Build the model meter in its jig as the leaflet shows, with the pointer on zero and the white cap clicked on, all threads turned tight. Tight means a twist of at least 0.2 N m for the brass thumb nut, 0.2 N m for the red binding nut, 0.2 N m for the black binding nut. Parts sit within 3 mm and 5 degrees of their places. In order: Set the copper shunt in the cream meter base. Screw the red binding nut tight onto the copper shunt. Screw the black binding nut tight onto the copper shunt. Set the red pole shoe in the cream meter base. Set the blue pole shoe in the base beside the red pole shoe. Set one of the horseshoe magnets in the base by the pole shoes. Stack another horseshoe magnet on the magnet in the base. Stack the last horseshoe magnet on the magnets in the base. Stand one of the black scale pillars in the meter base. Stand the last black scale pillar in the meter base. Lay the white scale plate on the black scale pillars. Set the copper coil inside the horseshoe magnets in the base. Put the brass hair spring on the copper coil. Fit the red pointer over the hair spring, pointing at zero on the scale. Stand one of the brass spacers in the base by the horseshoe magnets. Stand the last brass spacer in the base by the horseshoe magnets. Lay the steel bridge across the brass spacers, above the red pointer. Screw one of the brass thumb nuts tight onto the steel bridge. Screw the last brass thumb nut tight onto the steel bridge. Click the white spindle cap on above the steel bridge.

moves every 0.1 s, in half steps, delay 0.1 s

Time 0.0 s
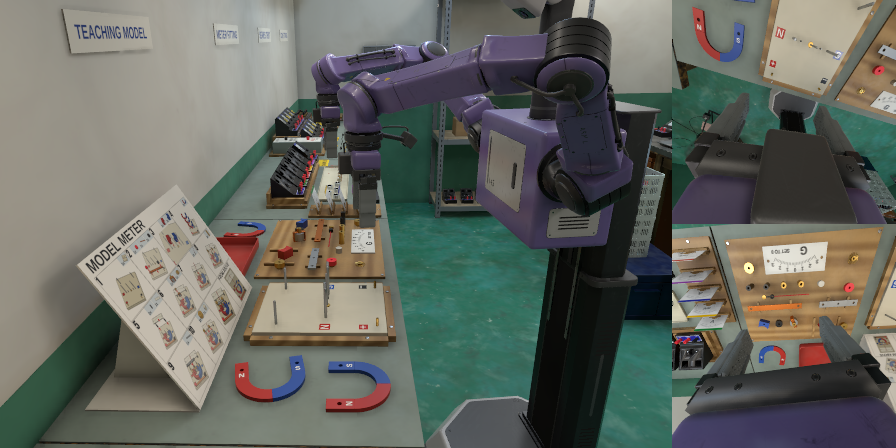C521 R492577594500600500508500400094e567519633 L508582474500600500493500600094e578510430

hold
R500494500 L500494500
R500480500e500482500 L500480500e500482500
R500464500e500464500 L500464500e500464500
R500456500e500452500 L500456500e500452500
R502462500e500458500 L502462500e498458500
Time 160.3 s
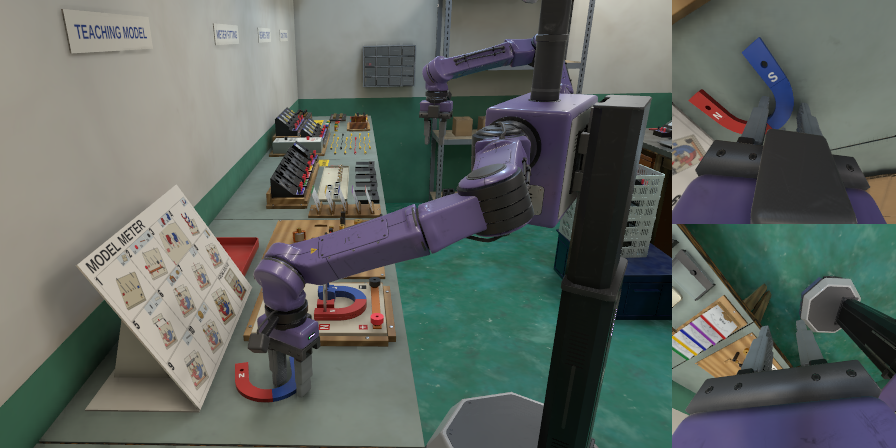C521 R575582642500600500593500463035e657514650 L474642426500600500582500443042e553557422

hold
L502500500500500500460
L502500500500500500460
L502500500500500500474
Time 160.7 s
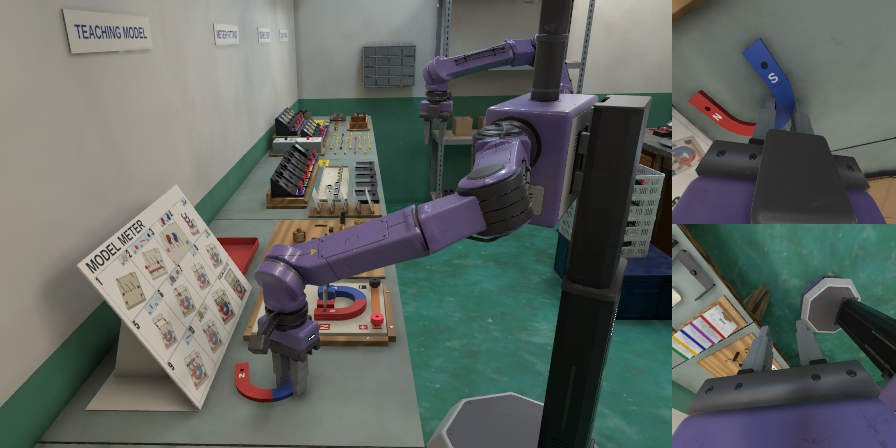C521 R575582642500600500593500463035e657514650 L474642426500600500582500443026e553557422

hold
hold
L500500500
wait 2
L500478500
L503454504
L508418519500492502500
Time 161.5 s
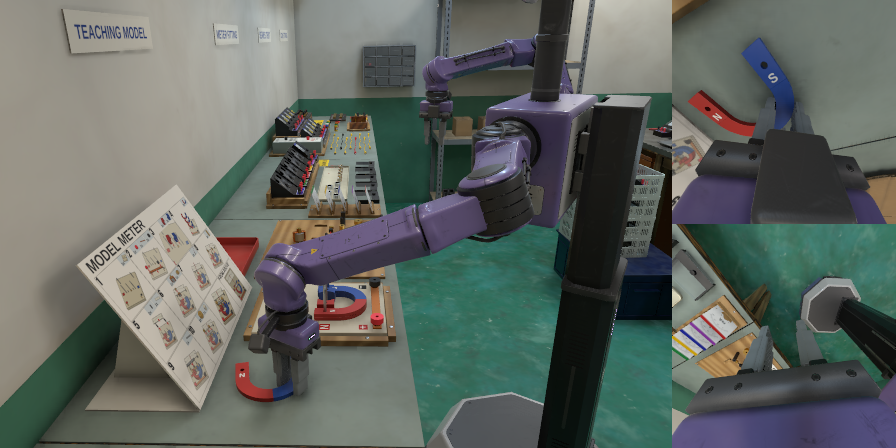C521 R575582642500600500593500463035e657514650 L474639426501600500582499443026e554557422

L517392538500480502500
L525380559500468502500
L532384576502458500500
L541404594502448500500
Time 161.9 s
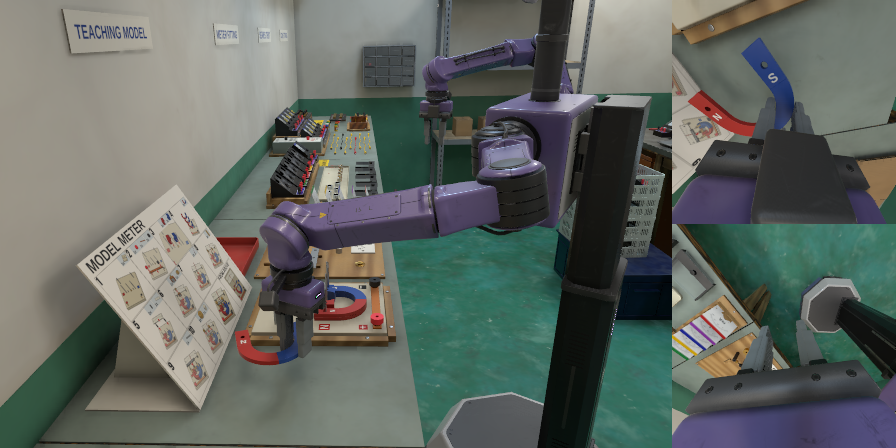C521 R575582642500600500593500463035e657514650 L478621434499600500590500456026e560553420

L548426609502440500500
L553454623502432500500
L556474630502428500500
L559490634502426500500
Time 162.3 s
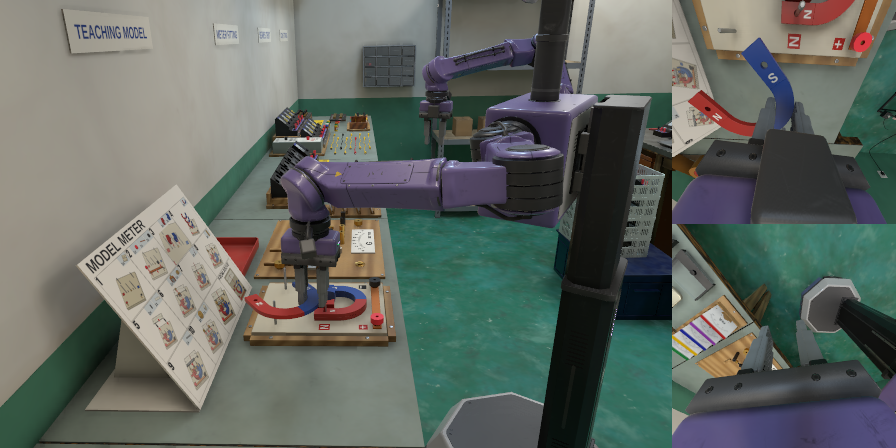C521 R575582642500600500593500463035e657514650 L486612453499600500600501492026e563548420

L559496634502426500500
L559498634502426500500
L559496634502426500500
L559496634502426500500
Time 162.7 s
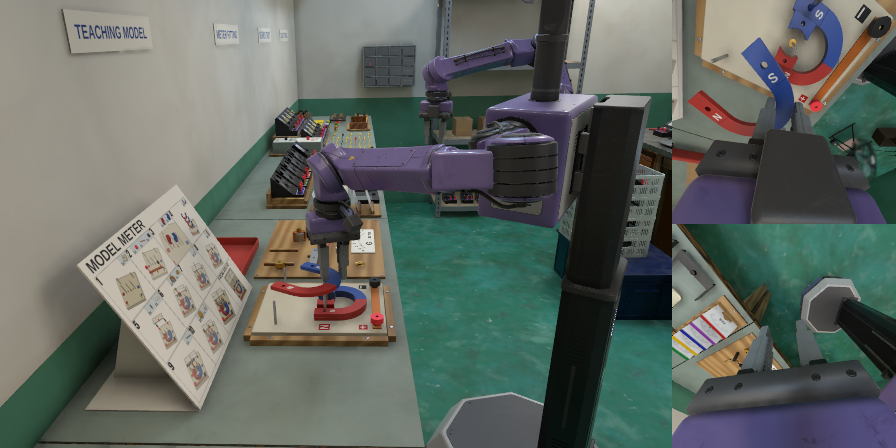C521 R575582642500600500593500463035e657514650 L496611475500600500594501535026e559545422

L557498626502430500500
L544512600502444500500
L531522570500462500500
L517522538500480500500
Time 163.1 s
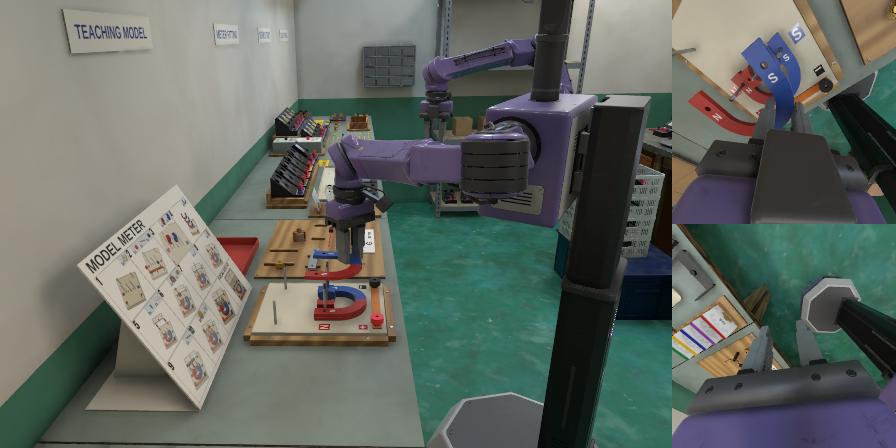C521 R575582642500600500593500463035e657514650 L503613493500600500576500565026e550545424

hold
hold
hold
hold
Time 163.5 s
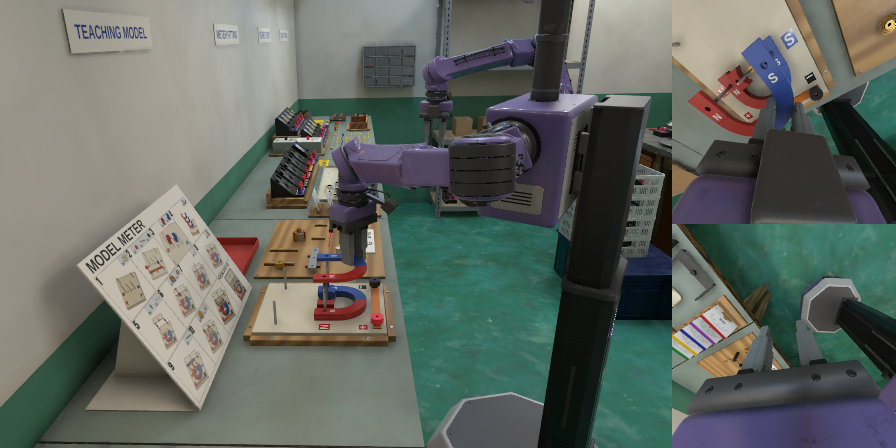C521 R575582642500600500593500463035e657514650 L504615495500600500574500568026e548546425

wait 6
L500502500
L500508500e496496503
L500512500e496494503
L500514500
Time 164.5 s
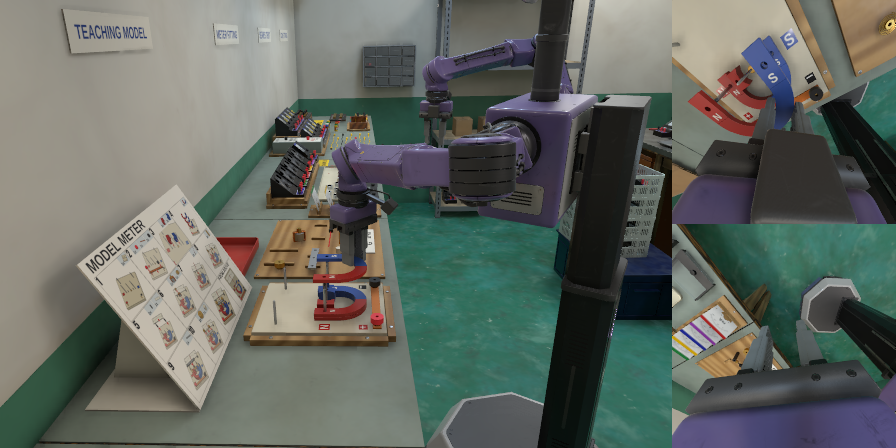C521 R575582642500600500593500463035e657514650 L504616495500600500574500567026e548545425

hold
hold
hold
L502498500
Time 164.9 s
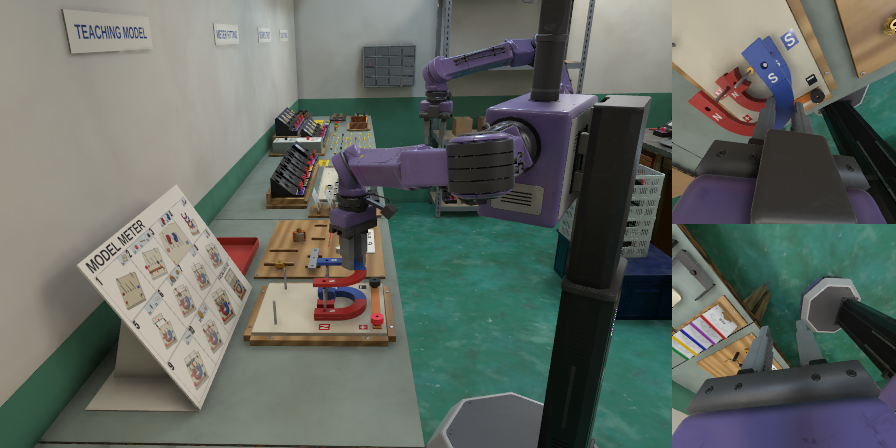C521 R575582642500600500593500463035e657514650 L504617495500600500574500567026e547545425

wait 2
L500516500
L500534500
L500552500
L500560500
